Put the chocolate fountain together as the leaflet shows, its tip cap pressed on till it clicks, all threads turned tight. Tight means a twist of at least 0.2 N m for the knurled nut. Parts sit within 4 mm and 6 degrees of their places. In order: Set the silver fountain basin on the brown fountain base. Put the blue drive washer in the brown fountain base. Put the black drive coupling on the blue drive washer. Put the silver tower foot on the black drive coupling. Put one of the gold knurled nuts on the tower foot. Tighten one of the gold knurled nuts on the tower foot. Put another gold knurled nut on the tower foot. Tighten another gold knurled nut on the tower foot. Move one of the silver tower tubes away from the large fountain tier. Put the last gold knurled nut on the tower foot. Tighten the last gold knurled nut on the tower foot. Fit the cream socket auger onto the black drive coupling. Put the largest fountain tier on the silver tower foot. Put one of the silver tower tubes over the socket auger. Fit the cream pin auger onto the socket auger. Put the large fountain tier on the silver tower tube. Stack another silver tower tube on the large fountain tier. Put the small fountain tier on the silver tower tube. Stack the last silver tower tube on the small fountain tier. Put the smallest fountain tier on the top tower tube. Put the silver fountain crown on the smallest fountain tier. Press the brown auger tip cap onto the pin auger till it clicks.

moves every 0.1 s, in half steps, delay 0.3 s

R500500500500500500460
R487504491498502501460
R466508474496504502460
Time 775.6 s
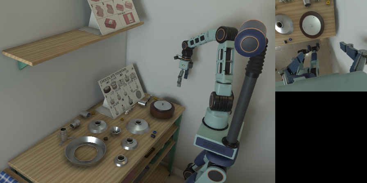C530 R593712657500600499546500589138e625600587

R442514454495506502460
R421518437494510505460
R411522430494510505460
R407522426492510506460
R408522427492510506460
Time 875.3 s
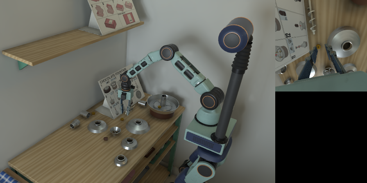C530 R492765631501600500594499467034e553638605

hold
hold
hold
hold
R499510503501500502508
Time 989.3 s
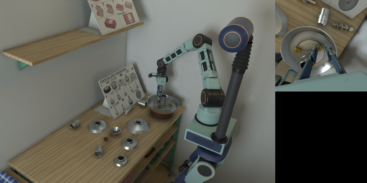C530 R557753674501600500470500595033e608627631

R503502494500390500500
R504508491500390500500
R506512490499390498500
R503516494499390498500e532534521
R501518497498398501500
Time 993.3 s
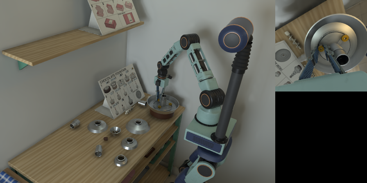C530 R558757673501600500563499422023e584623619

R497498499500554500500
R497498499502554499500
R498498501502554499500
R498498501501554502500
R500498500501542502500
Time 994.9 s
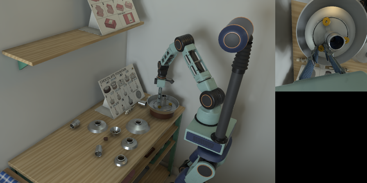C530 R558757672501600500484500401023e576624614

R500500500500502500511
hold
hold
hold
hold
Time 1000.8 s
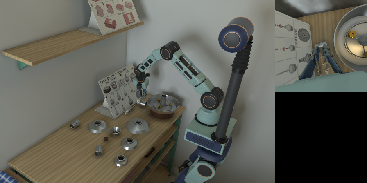C530 R523757674515594532591500458017e553632598

R443496392
R444496389498500501500
R447496386
R448498385
R454498386
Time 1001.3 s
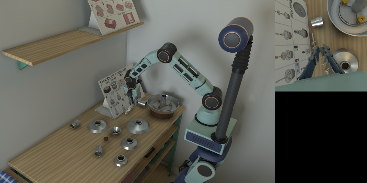C530 R508756647515594531591500458017e548630584

R457500384
R463500381
R466502379e494506447
R468502379
R472504378
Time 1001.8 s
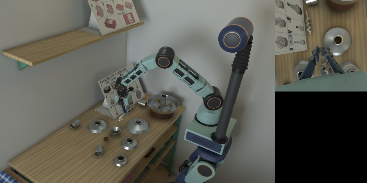C530 R494755613515594531591500458017e543630563

R478504380
R480504379
R480504376
R480506376
R481506378
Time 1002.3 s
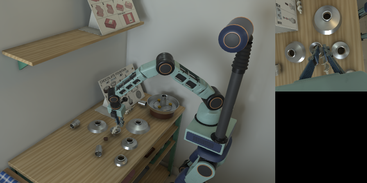C530 R486756580514594531591500458017e542633547

R482504380
R484504379
R482506375
R480506376
R481506378
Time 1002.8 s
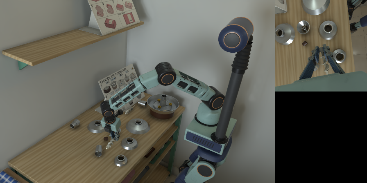C530 R481757547515594532591500458017e542641532

R482508380498500501500
R483516386
R487544414
R493570445
R495570478
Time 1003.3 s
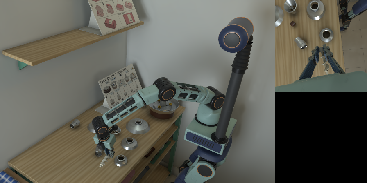C530 R476759513515594531590500457017e540659518

R497554495
R498530501
hold
hold
hold
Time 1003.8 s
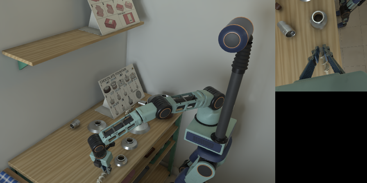C530 R474774503515594531590500457017e538676515

R500502500
R500506500
R500510500
R498510501
R498510501
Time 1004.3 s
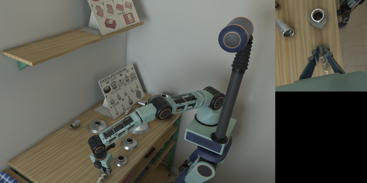C530 R474774503514594531591500458017e538675515

R500506500
R500500500
hold
hold
hold
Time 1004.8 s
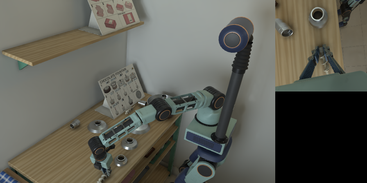C530 R474776503514594531591500458017e538677516

hold
hold
R500500500500500500523
hold
hold
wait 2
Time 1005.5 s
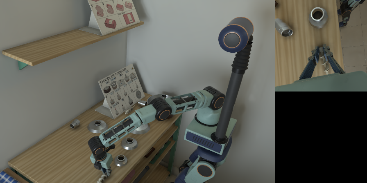C530 R474776503514594531591500458024e538677516

hold
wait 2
R500476500496500502500
R500454500490500503500
R501456502478500510500
R500476504467500515500
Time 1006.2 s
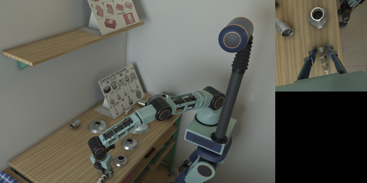C530 R474774503514594530591500458040e538674516

R502484504458500518500
R502482504448500522500
R504480507443500524500
R504478507441502525500
R504482507445502525500
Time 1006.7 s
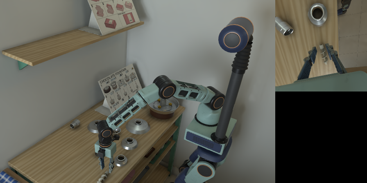C530 R474767503499600498591500458040e541644529

R502488508449500523500
R498500505459500518500
R496522505473500510500
R499530498487500505500
R501520497494500501500
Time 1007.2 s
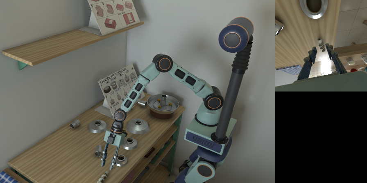C530 R475763505477586454590501457040e539637570

hold
hold
hold
R501518497500498500500
R502534495498496501500
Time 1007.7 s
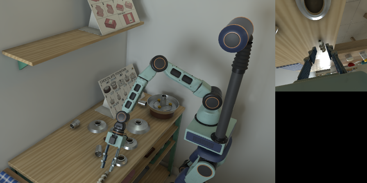C530 R475767505475582448590500457040e537643578

R501540497
R500534500
R502520499
R500508500
hold
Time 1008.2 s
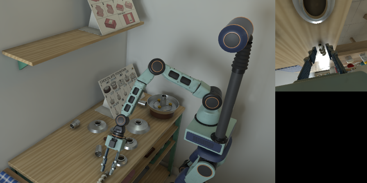C530 R475774504476582447591500458040e535649579

hold
R500500500502500499467
hold
R499498498500500500500
hold
hold
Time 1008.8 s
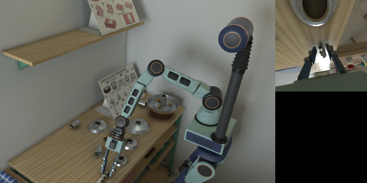C530 R475776504476582448591500459036e534651578

hold
hold
hold
R503474505
R509450516504502498500
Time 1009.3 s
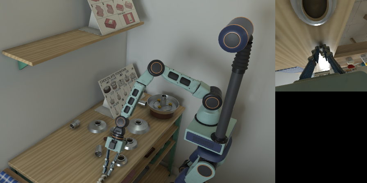C530 R475775504476582448591500458017e534651578

R526444547512508493500
R541452576521512489500
R549452594525514487500
R552452599526514486500
R553454601527516483500
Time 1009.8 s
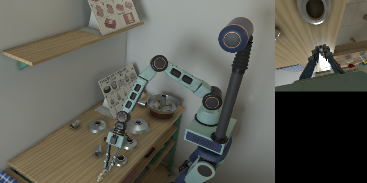C530 R478767509477584452590500456017e539640577

R555452600526516481500
R555452600526516481500
R555454600526514481500
R554454603525514479500
R553454601525516479500
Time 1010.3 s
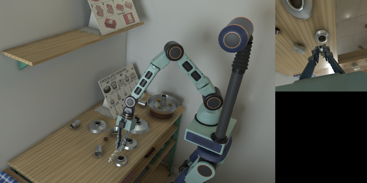C530 R493753537484596477582500443017e558614562

R555454602524516478500
R555456602524516478500
R555458600523514476500
R556458604523514476500
R555460605523516476500
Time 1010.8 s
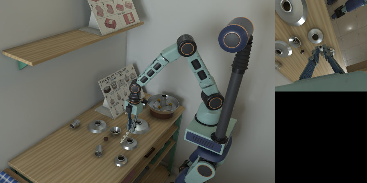C530 R507741562498600497574499432017e568607557

R555462605522516477500
R556464606521516475500
R557466605520514473500
R558468607520514473500
R557470605518516474500
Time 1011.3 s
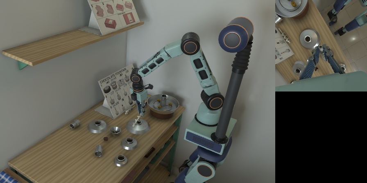C530 R522730589520597515563499422017e572605558

R557470605518516474500e470520525
R558468607517514473500
R556470604515514474500
R556470604515514474500
R556470604514514472500
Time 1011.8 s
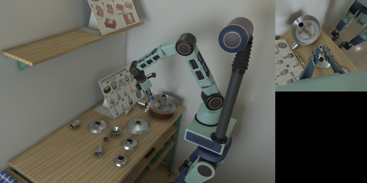C530 R539721620547585526550499413017e565609564

R555470602514514472500
R553472597512512473500
R548480583510510476500
R533504557508508485500
R517526532504504491500
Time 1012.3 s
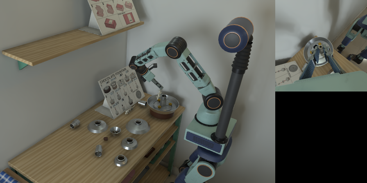C530 R555712648570566527537499407017e554620574

R506522511
R501508502
hold
hold
hold
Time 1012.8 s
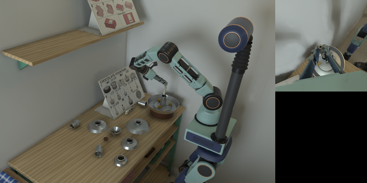C530 R561714659578557525532499405017e548627580

R500504500
R501506502
R501508502
R501510502
R500512500
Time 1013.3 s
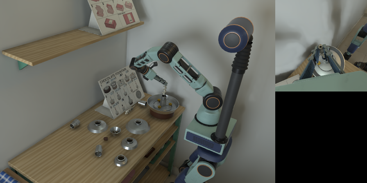C530 R561715659578557526532499405017e548627580

R500512500
R500510500
R502510499
R500512500
R500512500
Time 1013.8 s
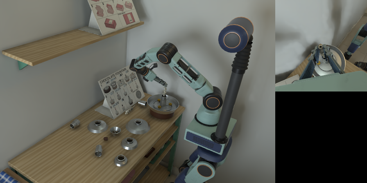C530 R561717659578557526532499405017e547628580

R498510501
R499510498
R500512500
R500512500
R500510500
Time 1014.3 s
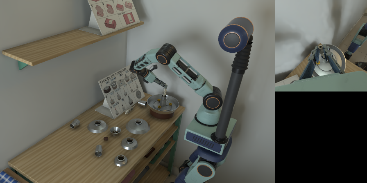C530 R561720659578557525532499405017e546630581

R500510500
R500510500
R500510500
R500510500
R500512500
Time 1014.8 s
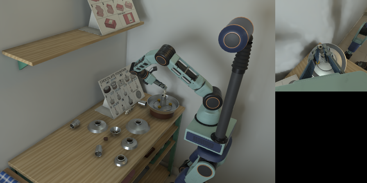C530 R561723659578557525532499405017e545632581

R500512500
R500512500
R500510500
R500510500
R500510500
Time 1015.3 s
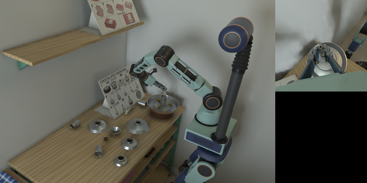C530 R561726659578557526532499405017e544633582

R500510500
R500510500
R500512500
R501512502
R501512502
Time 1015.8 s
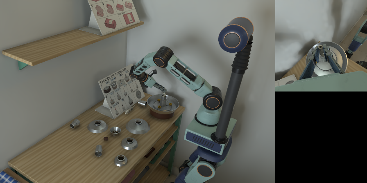C530 R561729659578557526532499405017e543635582

R500510500
R500510500
hold
R500500500
hold
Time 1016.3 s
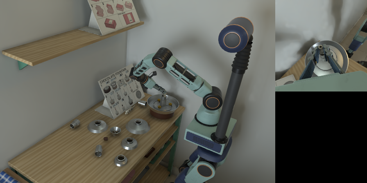C530 R561732660578557526532499405017e542637583

hold
hold
hold
hold
R500500500500500500523
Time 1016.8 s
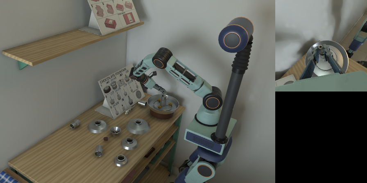C530 R561732660578557526532499405017e542637582

hold
hold
R500500500
hold
hold
hold
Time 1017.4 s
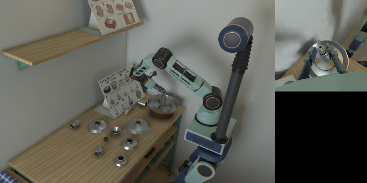C530 R561732659578557526532499405040e542637582

hold
R479488491499500503534
R455480477497496506500
R437498452491486521500
R430524431484476538500
R428538418479472545500
R427544417477470545500
R425550416472468545500
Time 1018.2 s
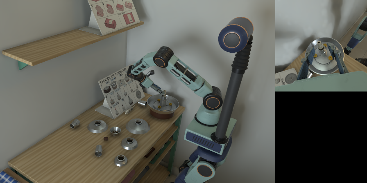C530 R551731652569567528539498408069e547628576

R428554418469468544500
R430558422466470541500
R431562424465470540500
R439562433466474534500
R452560444470478528500
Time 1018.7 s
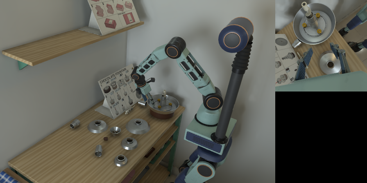C530 R533743632531592524562499422074e558616574

R469558464478486519500
R485550485490492510500
R495530496
R500510500498500501500
hold
